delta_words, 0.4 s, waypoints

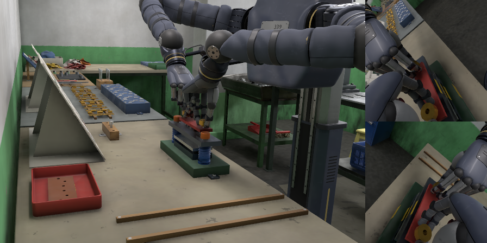R 19 227 1100, 1 100 0, 36 0 -93, 19, tips 15 29 124, 24 64 125, 6 63 125, -10 40 63, -21 39 57. L 63 226 987, 0 100 0, 37 0 -93, 19, tips 15 -29 124, 24 -63 125, 6 -62 125, -10 -40 63, -21 -39 57. Base. Camera 352, 1 23 97, 100 -3 0

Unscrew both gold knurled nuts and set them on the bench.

R up 7 close 15t502520494i498490497m500489496r500500495l501500497 L up 6 close 14t503480494i498510496m500509497r500500496l500499497 B500500500
